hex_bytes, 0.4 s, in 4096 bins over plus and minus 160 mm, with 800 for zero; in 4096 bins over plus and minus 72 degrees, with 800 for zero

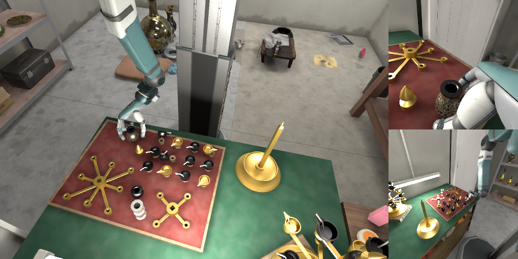R -213 670 519, 11 85 -52, -98 0 -20, 38, tips 15 10 125, 15 83 125, 6 44 74. Base. Camera 700, 3 77 64, 100 -3 0

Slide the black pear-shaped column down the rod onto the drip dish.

7FC7FE804800800800B238008518007FF7BD800800800800800800800
